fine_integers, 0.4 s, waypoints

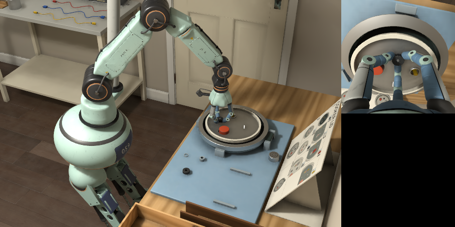R 415 210 918, 0 0 -100, 40 91 0, 21, tips 0 -17 146, 15 9 146, -17 9 146. Base. Camera 844 -1206 2045, -34 73 -60, 92 40 -3
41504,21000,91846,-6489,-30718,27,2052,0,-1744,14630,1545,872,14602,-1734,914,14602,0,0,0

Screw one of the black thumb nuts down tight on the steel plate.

41491,20995,91823,-12639,-28740,18,552,0,-378,13851,-142,-76,13529,114,-111,13595,0,-4,0
